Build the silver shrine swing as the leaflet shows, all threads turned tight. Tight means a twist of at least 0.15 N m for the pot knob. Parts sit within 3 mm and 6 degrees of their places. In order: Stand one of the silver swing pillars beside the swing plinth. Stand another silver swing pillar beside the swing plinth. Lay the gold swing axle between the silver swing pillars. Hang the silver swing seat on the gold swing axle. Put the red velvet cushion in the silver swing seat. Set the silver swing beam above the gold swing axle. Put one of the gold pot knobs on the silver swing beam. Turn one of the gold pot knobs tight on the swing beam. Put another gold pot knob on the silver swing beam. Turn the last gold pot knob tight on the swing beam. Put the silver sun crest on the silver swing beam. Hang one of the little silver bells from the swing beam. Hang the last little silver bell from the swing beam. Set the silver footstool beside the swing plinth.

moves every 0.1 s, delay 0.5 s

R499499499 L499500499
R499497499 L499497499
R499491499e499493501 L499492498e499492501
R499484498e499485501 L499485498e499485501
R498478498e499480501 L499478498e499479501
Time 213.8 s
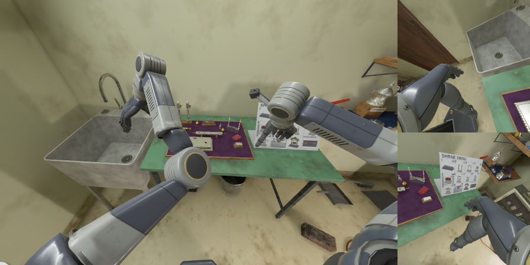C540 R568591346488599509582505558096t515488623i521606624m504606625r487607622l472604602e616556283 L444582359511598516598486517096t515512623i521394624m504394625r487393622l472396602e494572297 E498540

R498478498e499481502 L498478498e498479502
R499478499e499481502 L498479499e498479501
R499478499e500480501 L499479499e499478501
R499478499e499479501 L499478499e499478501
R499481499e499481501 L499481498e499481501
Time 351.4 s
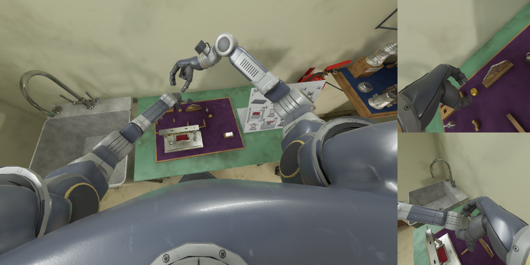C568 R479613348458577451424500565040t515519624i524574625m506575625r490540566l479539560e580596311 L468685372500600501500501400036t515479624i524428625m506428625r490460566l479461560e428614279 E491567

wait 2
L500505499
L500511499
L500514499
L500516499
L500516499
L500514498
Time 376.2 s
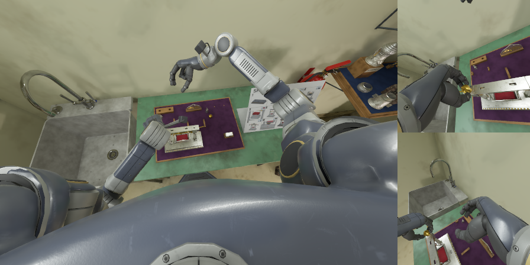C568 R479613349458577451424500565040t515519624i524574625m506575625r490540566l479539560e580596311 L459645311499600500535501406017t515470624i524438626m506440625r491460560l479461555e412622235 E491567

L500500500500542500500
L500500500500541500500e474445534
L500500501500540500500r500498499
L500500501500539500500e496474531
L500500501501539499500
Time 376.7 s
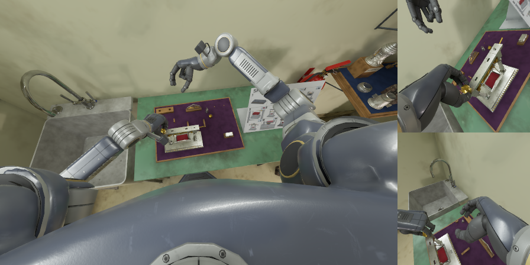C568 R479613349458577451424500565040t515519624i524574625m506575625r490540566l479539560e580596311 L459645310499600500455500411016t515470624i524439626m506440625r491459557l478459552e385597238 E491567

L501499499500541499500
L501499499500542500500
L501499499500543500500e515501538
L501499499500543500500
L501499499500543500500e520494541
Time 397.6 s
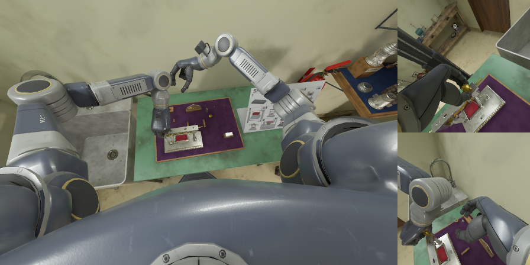C568 R479613348458577451424500565040t515519624i524574625m506575625r490540566l479539560e580596310 L458645310500600500512500599014t518469625i523437626m506441625r490457556l478458551e406572297 E491567

L500499499500506500500t492468486i498520492
hold
L499499498500502500500
hold
hold
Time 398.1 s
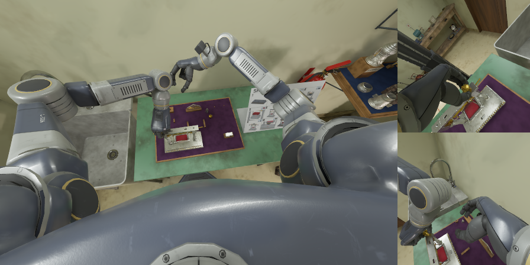C568 R479613348458577451424500565040t515519624i524574625m506575625r490540566l479539560e580596310 L459645310500600501517499599015t517469625i523437626m506441625r490457556l478458551e407571298 E491567

L499499499500499500500t496476491i498515495m499507497
L500499499500496500500t497491498i500505499m500502499
L500499498500496500500t500501500i500499500m500499500
L499499498500497500500t500502500i499498500m501498500
L500500499500498500500t500503500i499497500m500497500
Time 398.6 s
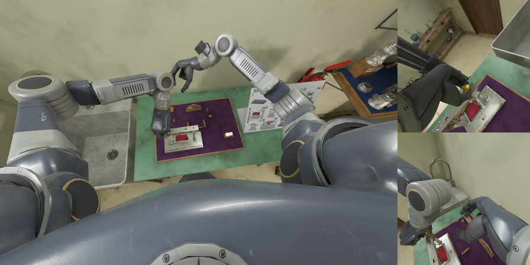C568 R479613348458577451424500565040t515519624i524574625m506575625r490540566l479539560e580596310 L459645310500600501521500598014t516469625i524438626m506441625r490457556l478458551e407571298 E491567

L500500499501497500500t500503500i499496500m500496500
L500499499501492500500t499506499i500493499m500491500r500502504l500502504
L500499499500486500500t499506499i500495499r500501504l500501503
L500500499500478499500t499503499m500495500r500502507l501502506e488503490
L500500499500473499500t499500500i501500500
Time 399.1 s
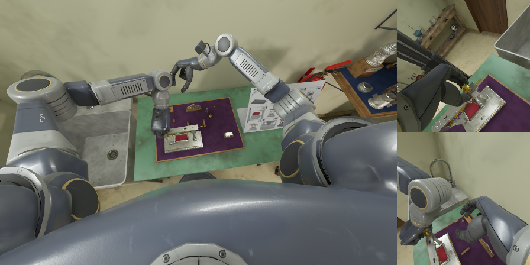C568 R479613348458577451424500565040t515519624i524574625m506575625r490540566l479539560e580596310 L458645310500600500514500599020t516472625i524435626m507439625r490457556l478458551e406571297 E491567

L500499498500476500500i500501500r500500504l500500503
L500499498500483500500r500500502l500500502
L501500499500491500500t500499500r500500502l500500502
hold
Lr500500502
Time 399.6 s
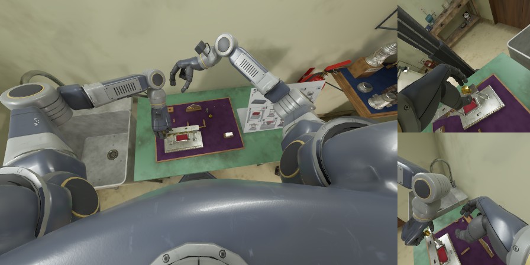C568 R479613348458577451424500565040t515519624i524574625m506575625r490540566l479539560e580596310 L459645310500600501481499598033t515478624i524429625m506430625r490459562l479461556e400573292 E491567

L500499499
Lt500495500i500505500m500504500
Lm500505500
Lt500495500i500506500r500501500
Lt500495500i500506500m500505500
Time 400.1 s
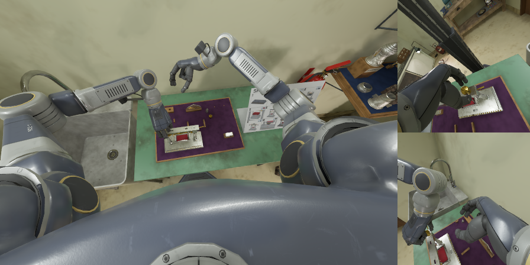C568 R479613348458577451424500565040t515519624i524574625m506575625r490540566l479539560e580596310 L459645310500600500465500594031t515477624i524430626m506430625r490459565l478461559e398575289 E491567

Lt500495500i500506500m500505500
Lt499500500i500506500m500505500
Lt500494498i500503499m500502499
Lt502481494i499507497m499506497r500499498l501500498
Lt503469488i498511495m499510494r500500497
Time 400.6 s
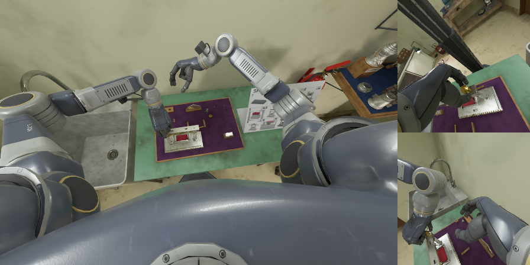C568 R479613348458577451424500565040t515519624i524574625m506575625r490540566l479539560e580596310 L459645310500600500466500594021t515472625i524437626m506435625r490460566l478461559e398575289 E491567

Lt503468487i497514494m499513494l501500497
Li497516494m500514493r500500497
Lr500500497l500500498
Lr500500497l500500498
Lr500500497l500500498
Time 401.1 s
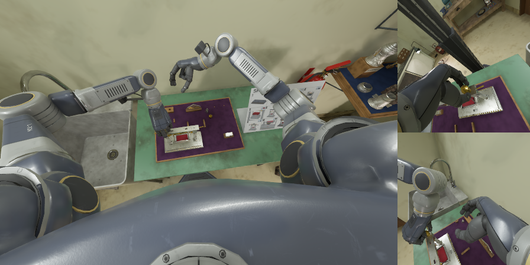C568 R479613348458577451424500565040t515519624i524574625m506575625r490540566l479539560e580596310 L459645310500600500466500594016t515469624i524439625m506438625r490460564l479461558e398575289 E491567

hold
Lr500499497l500499498
hold
L501499499500501500500
L500499499500509500500r499499498l500499498
L500499499501517500500e511494512
L500499498500520500500
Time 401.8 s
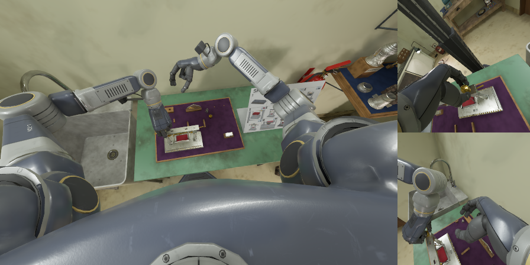C568 R479613348458577451424500565040t515519624i524574625m506575625r490540566l479539560e580596310 L459645310500600500466500594015t515469624i524440625m507438625r490460559l479460554e398575289 E491567

L501499498500519500500r500498499
L500499498500512500500
Lt497470488m499511495
hold
hold
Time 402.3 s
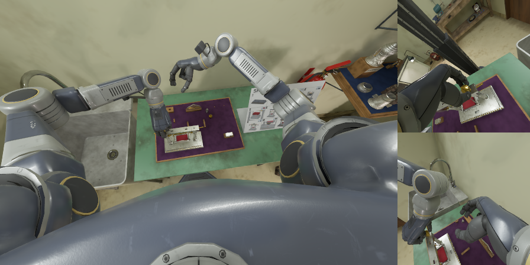C568 R479613348458577451424500565040t515519624i524574625m506575625r490540566l479539560e580596310 L459645310500600501486499599015t519469624i524439625m507439624r490459556l478459551e401573293 E491567

L500499499
Lt495471488
hold
hold
hold
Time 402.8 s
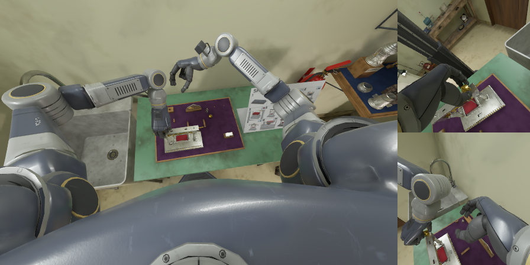C568 R479613348458577451424500565040t515519624i524574625m506575625r490540566l479539560e580596310 L459645310500600501496499600014t520468624i524439626m505440624r490457556l478459551e403573294 E491567

Lt494471488
hold
hold
L500499498500504500500t493471488
L500498498500508500500
L500498498500509500500e507494507
L500499498500509501500
Lt491472488
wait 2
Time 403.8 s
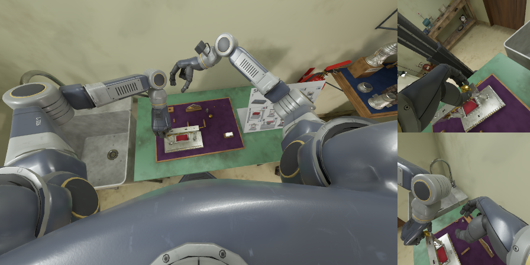C568 R479613348458577451424500565040t515519624i524574625m506575625r490540566l479539560e580596310 L459645310500600501501499600014t519468624i524439626m505439624r490457556l478459551e404573295 E491567

L500499498500504500500t490472487
L500499498500506500500
L500499498500507500500
L500499498500506500500t489472487m501511495
L500498498500504500500
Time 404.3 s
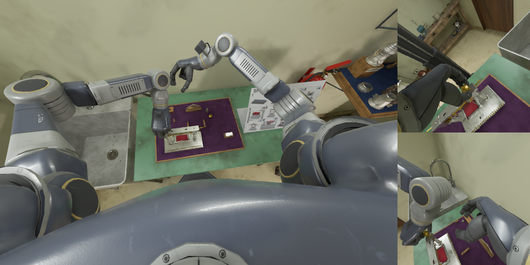C568 R479613348458577451424500565040t515519624i524574625m506575625r490540566l479539560e580596310 L458645310499600501508500600014t520468624i524439626m505440624r490457556l478459551e405571297 E491567

Lt488472487
hold
hold
L500499498500496500500
L500499498500490500500
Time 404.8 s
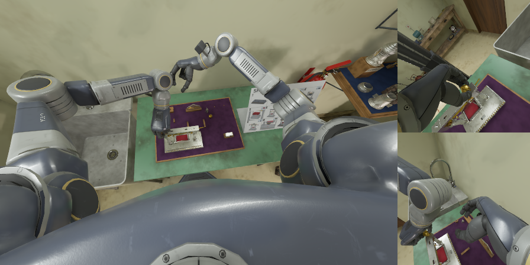C568 R479613348458577451424500565040t515519624i524574625m506575625r490540566l479539560e580596310 L458645310499600500517500599014t520468624i524439626m505439625r490457556l478459551e407571297 E491567

L500499498501487500500
L500499499501488500500
L500498499500493499500t489472488
hold
hold
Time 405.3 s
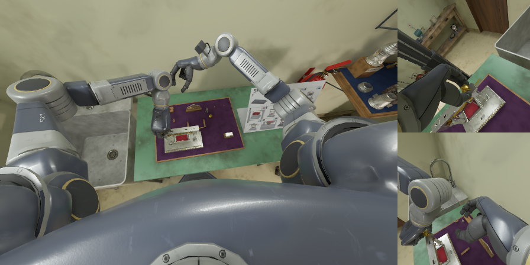C568 R479613348458577451424500565040t515519624i524574625m506575625r490540566l479539560e580596310 L458645310499600500509500600014t518468624i524439625m506439625r490457556l478459551e405572296 E491567

hold
Lt495485495i499507498m500507498
Lt500500499i500500501m500501500
Lt500501500i500498500m500498500
Lt499503500i500498500m500497500
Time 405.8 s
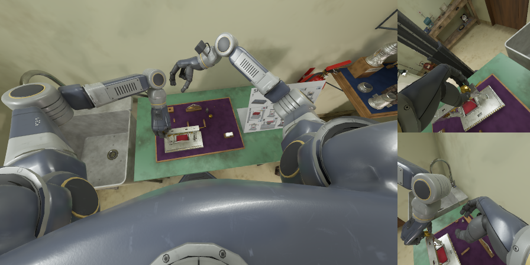C568 R479613348458577451424500565040t515519624i524574625m506575625r490540566l479539560e581596310 L458645310500600500496500600015t515469624i524440625m506438625r490457556l478459551e403573294 E491567

Lt499503500i500496499m500496500
Lt499506500i500491500m500492500r500501502l500501501
Lm500495500r500503503l501503503
L500500499t500503500r500502506l501502505
Li499499500m501500500r500501504
Lr500500503l500500503
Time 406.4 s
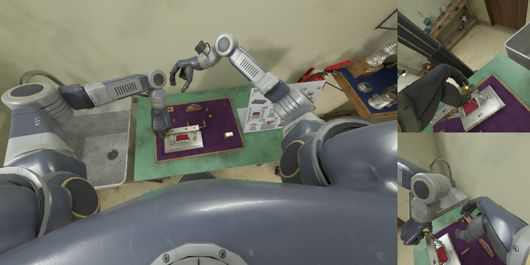C568 R479613348458577451424500565040t515519624i524574625m506575625r490540566l479539560e580596311 L459645310500600500497500600021t515472624i524437626m506435625r490457556l478459551e403573295 E491567

Lr500500502l500499503
Lr500500502
Lr500500502l500500503
Lr500500502
Lr500500502
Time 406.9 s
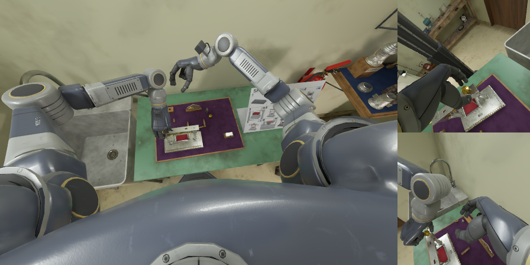C568 R479613348458577451424500565040t515519624i524574625m506575625r490540566l479539560e580596311 L459645310500600501497499600032t515477624i524430626m506430625r490459561l479461556e403573295 E491567

Lr500500502
hold
R502502499501499500500t500503500i500499500m500499500 L500495499e501495502
R505508500503497500500t500508499i500496499m500496499r500500498l500500499 L501488499e500492502
R510517501505495499500t500503500i500498500m500498500r500500499l500500499 L501480499e499489502
R514525502507492498500t500508498i500495499m500495499r500500498l500500498 L501473500500499501500e497485501
R518531504509490497500t500497501i500501501m500500501r500500501l500500501 L500475503500495502500
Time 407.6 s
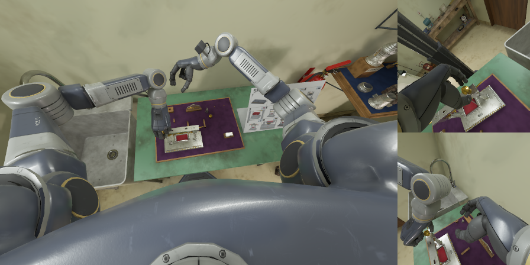C568 R479613348458577451424500565040t515519624i524574625m506575625r490540566l479539560e580596311 L459645310500600501497499600032t515477624i523430626m507430625r490460565l478461560e403573295 E491567

R521537504510488496500l500500501 L499486506499490503500
R523540505511488496500e501507494 L497494509498486504500
R523541505512488496500t500498500i500501500m500501500e502506495 L497497511497483504500
R523541505512487496500e500506495 L497497511497482505500
R523541504512487496500e498506495 L498497510498483505500
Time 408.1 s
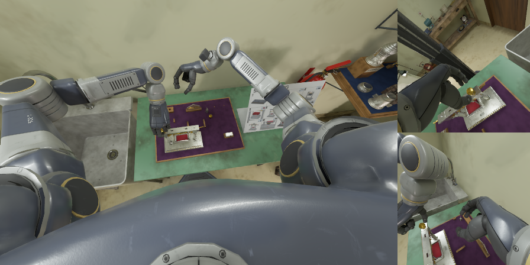C568 R484623350465582455418496557030t515526623i524570625m506571625r490540565l479539558e581599308 L459635311499600501495499600032t515477624i523430626m507430625r490460566l478461560e402567295 E491567

R523541504512487496500e497506496 L497497511498483505500
R523541504512487496500e497505497 L497497511498483505500
R523540504512487496500 L497497511498483504500
R524540505512487496500 L497497511498483504500
R523540504512487496500 L496498510498483505500
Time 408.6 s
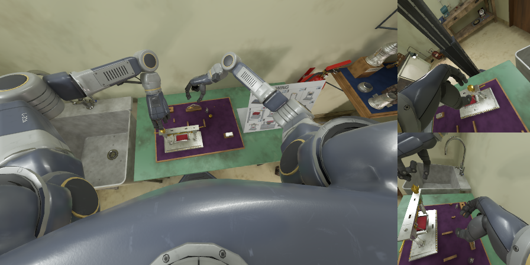C568 R498646354480592467407493535036t515521624i524572626m506572625r490540566l479539560e582603304 L457632316491599495466502594032t515477624i523430626m507430625r490460566l478461560e402566295 E491567

R521537504511488496500 L497498510498483505500e501497501
R518532502510490497500 L497497510498483505500e501496501
R514524502508492498500 L496497511498483505500e501498501
R510517501505494498500 L496497511498483505500e501499501
R506511500503496498500 L496497511498483505500e501499501
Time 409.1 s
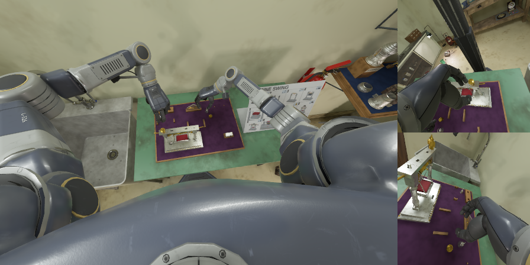C568 R511669358493599485401495510036t515521624i524572626m506572625r490540566l479539560e580607301 L455631323486598486437502578032t515477624i523430626m507430625r490460566l478461560e402566295 E491567

R504506500502498499500 L497498511498483504500e501498501
R502503499502499500500 L497498511498483504500
R501502499 L496497510498483505500
L496497510498483505500
L496497511497483505500
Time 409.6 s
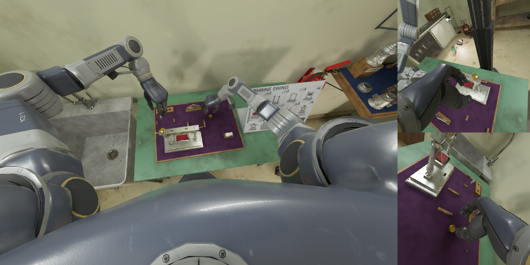C568 R519684360499600499400499493036t515521624i524572626m506572625r490540566l479539560e577609301 L453629329482596476415498553032t515477624i523430626m507430625r490460566l478461560e402565295 E491567

L497497511497483505500
L497497511498483505500e501496501
L496497510498483505500e500494501
L496497510498483505500e501495502
L496497510498483505500
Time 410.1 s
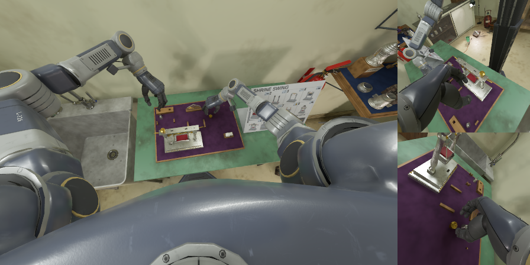C568 R520686361499600501400499492036t515521624i524572626m506572625r490540566l479539560e577609300 L451628335484593466403491523032t515477624i523430626m507430625r490460566l478461560e401564295 E491567

L496497510498483504500
L496498511498483504500
L496498511498484505500
L496497510498485505500
L496497508499486504500e501492502
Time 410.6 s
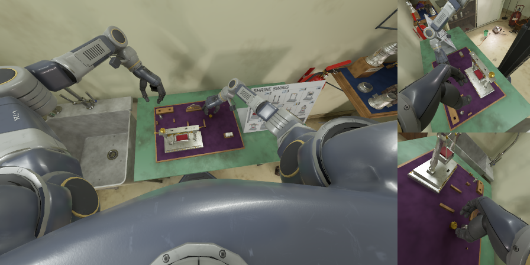C568 R520686361499600501400499492036t515521624i524572626m506572625r490540566l479539560e577609300 L449627342488589456402482491032t515477624i523430626m507430625r490460566l478461560e401562295 E491567

L497498506499489503500e501495501
L499499503499492502500e501498500
L500499501500495502500
L499498500500497501500
L499499500
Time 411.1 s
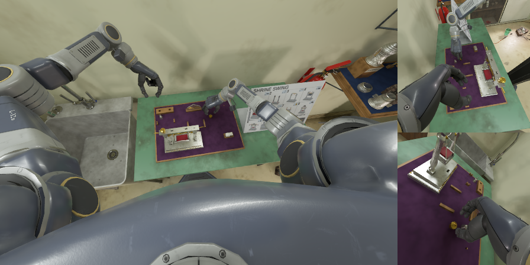C568 R520686361499600501400499492036t515521624i524572626m506572625r490540566l479539560e577609300 L447626348495586450411473462032t515477624i523430626m507430625r490460566l478461560e400559295 E491567

L500499500500499500500
hold
hold
hold
R501504498
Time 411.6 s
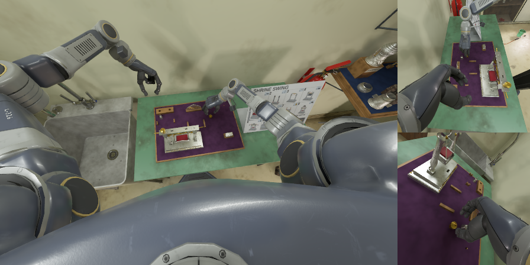C568 R520686361499600501400499492036t515521624i524572626m506572625r490540566l479539560e577609300 L446625350498586448417470452032t515477624i523430626m507430625r490460566l478461560e400559294 E491567

R501510498
R501515499
R501516500500500499500
R500515499
R501513499
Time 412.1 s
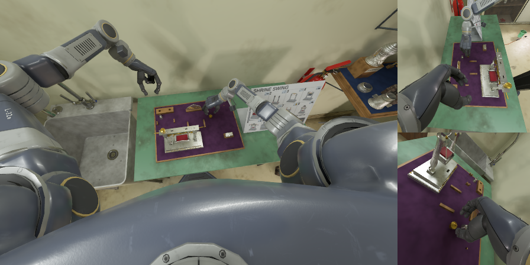C568 R521687361499600501400499492036t515521624i524572626m506572625r490540566l479539560e577609300 L446625350499586448418470452032t515477624i523430626m507430625r490460566l478461560e400559295 E491567

R501510498
R500507498501500500500
R500504499
R501503499
hold
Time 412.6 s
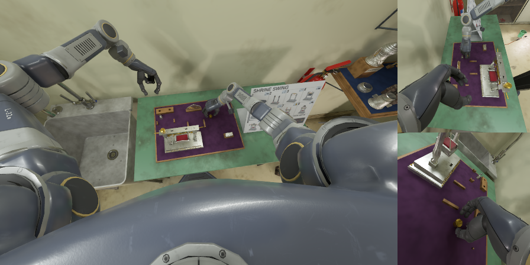C568 R521695361500600500400500492036t515521624i524572626m506572625r490540566l479539560e571610302 L446625350499586448418470452032t515477624i523430626m507430625r490460566l478461560e400559294 E491567

hold
hold
hold
hold
R500498498
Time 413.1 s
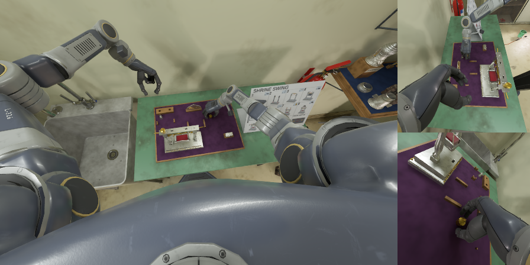C568 R521698361500600501400500492036t515521624i524572626m506572625r490540566l479539560e569610303 L446625350499586448418470452032t515477624i523430626m507430625r490460566l478461560e400558294 E491567

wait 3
Rt500505500i500494500m500495500
hold
Rt500505500m500495500
Rt500504500i500494500m500495500
Rt500504500i500494500m500495500
Rt500504500i500494500m500495500
Rt500504500i500494500m500495500
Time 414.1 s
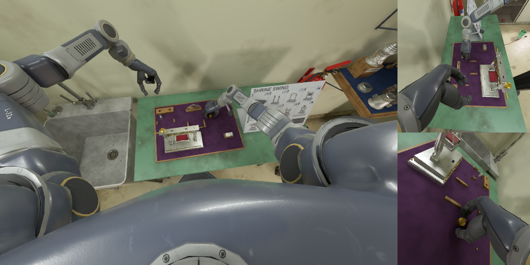C568 R521698361500600501400500492032t515523624i524570626m506570625r490540566l479539560e569610302 L446625350499586448418470452032t515477624i523430626m507430625r490460566l478461560e400559295 E491567

Rt500499500i500499500m500495500
Rt500502499i500497499m500499499
Rt501511497i499494498m500497498r500500499l500500499
Rt502520494i498491497m500494497r500500497l501500497
R500499498t502521494i498490497m500492497
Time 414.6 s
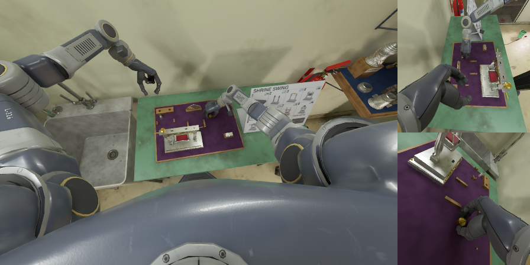C568 R521698361500600501400500492019t515528625i524562626m506563626r490540566l479539560e569610302 L446625350499586448418470452032t515477624i523430626m507430625r490460566l478461560e400559295 E491567

Ri498489496m499492496r500500497
Rm499491496r500500497l501500497
R500495498t502520494
R500488497500499500500r500500497
R498480495500496500500t502521493i498489496r500500497l500500498e513496500
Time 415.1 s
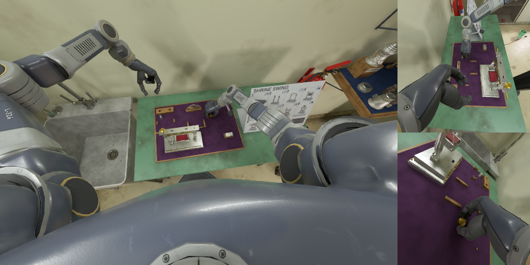C568 R521698361500600501400500492016t515529624i524561626m506561625r490540564l479539558e569610302 L446625350499586448418470452032t515477624i523430626m507430625r490460566l478461560e400559294 E491567

R493472490501492500500i498488496l500500498e516495499
R490464485502488500500t503522493r500501497e516494499
R488458482502485499500i497488496m500491496l500501499 L500499498
R486456480501484499500
R486455478501484499500
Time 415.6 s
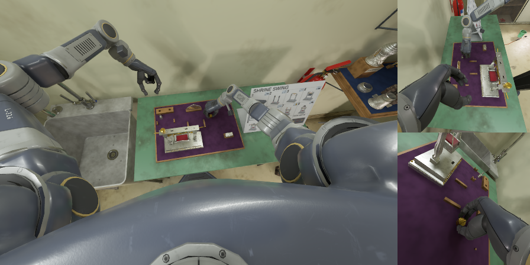C568 R521695360500600501400500490016t515530624i524561626m506561625r491540560l480539554e573610301 L446625350499586448418470452032t515477624i523430626m507430625r490460566l478461560e400559294 E491567

R486455477500484499500r499501499l500501499e508487509
R487457476500484499500e505485512
R486458474499485499500e502486512
R485459471499486499500e499487512
R485462468499485499500r500502499l500501499
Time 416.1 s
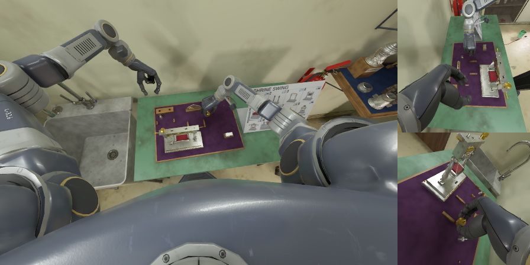C568 R514674352501600504406502465016t515530624i524561626m506561625r491541557l479540552e582606301 L446625350499586448418470452032t515477624i523430626m507430625r490460566l478461560e400558295 E491567

R484466466498485499500
R482471464497485500500
R482478464497486500500
R484486468498489501500e490497508
R487494474499492501500e492499505
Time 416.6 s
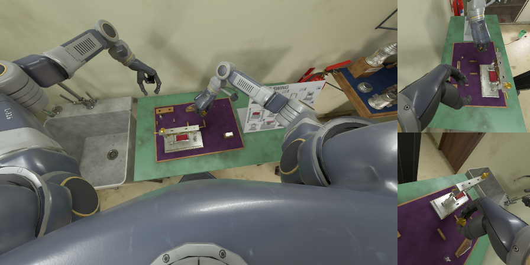C568 R507650337502600505420504440016t515530624i524561626m506561625r490542556l478541551e584599306 L446625350499586448418470452032t515477624i523430626m507430625r490460566l478461560e400558294 E491567

R492501482499494501500e493502502
R497506491
R499507497
R500505499
R501503499
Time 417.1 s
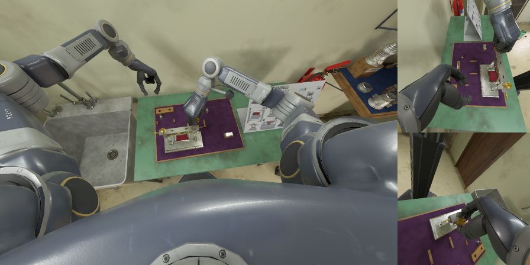C568 R498638319501600502438502422016t515530624i524561626m506561625r490543556l478542550e579597311 L446625350499586448418470452032t515477624i523430626m507430625r490460566l478461560e400558295 E491567

hold
hold
hold
hold
hold
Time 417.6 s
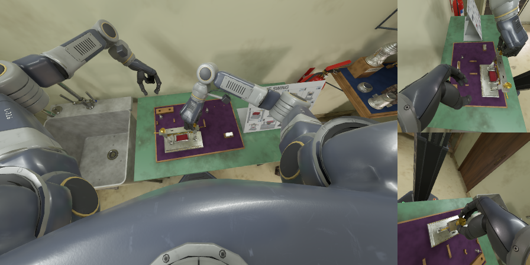C568 R496641316500600501441501419016t515530624i524561626m506561625r490543556l478542550e578598310 L446625350499586448418470452032t515477624i523430626m507430625r490460566l478461560e400558294 E491567

R500500499
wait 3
R501502501
R500504502499499500500
R500504501
R500503499
R500503499
R501502499
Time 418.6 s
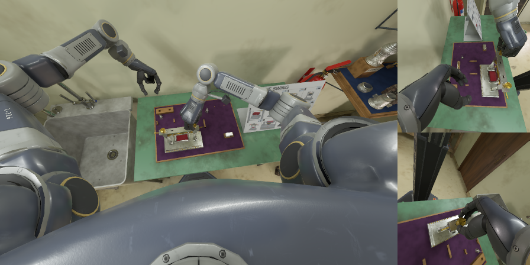C568 R496641316500600501441501419016t515530624i524561626m506561625r490543556l478542550e578599310 L446625350499586448418470452032t515477624i523430626m507430625r490460566l478461560e400558295 E491567

R501501499
hold
hold
R500500499501510500500
R500500499501521501500
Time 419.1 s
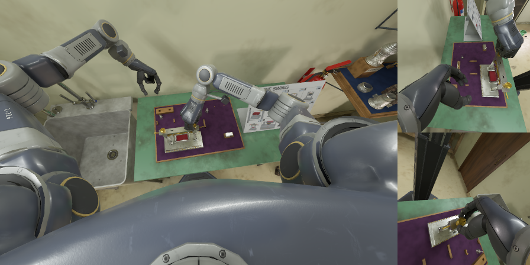C568 R496644317500600500442500419016t515530624i524561626m506561625r490543556l478542550e577599310 L446625350499586448418470452032t515477624i523430626m507430625r490460566l478461560e400558295 E491567

R501500498500531501500e520513477
R501501499500539500500
R501502499500543500500
R501502499500544500500
R501502499500544500500
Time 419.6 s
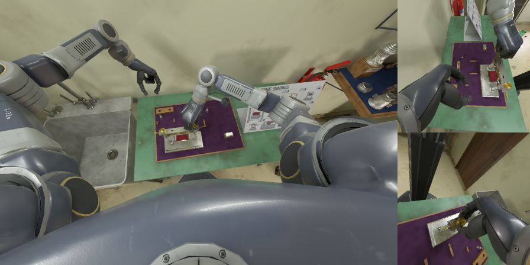C568 R496644317500600501430500429016t515530624i524561626m506561625r490543556l478542550e580602306 L446625350499586448418470452032t515477624i523430626m507430625r490460566l478461560e400558294 E491567

R500503499501543500500
R500502499501543500500
R501502499500544499500t502521493i498487495m500492497
R501502499500544499500
R501502499500544500500
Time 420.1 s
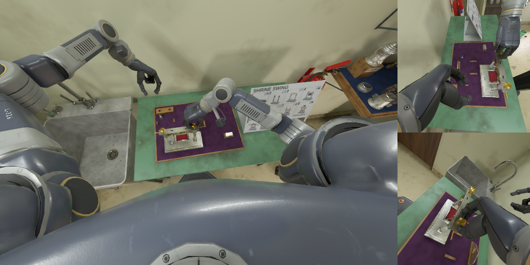C568 R496644317500600500400500501016t515530624i524561626m506561625r490543556l478542550e589613287 L446625351499586448418470452032t515477624i523430626m507430625r490460566l478461560e400559295 E491567

R501502499500544500500
R501501499500542499500
R501501498500535499500
R501502498500525499500
R501501498500513499500t505521493m499491496
